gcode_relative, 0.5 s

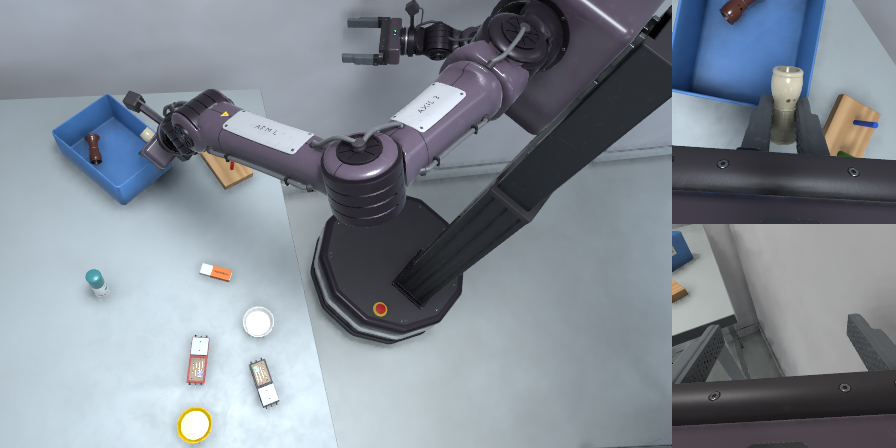R 420 9 118, 79 53 -30, 55 -84 -4, 110. L 482 529 117, 51 -6 -86, 16 -97 17, 19. Camera -1 858 1001, 13 -46 -88, -74 -64 22

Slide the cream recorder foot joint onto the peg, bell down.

T1 G91 G1 X-0.2 Y0.6 Z0.1
T2 G91 G1 X-26.1 Y-32.8 Z2.2 A1.2 B-19.4 C-7.3 S0.3
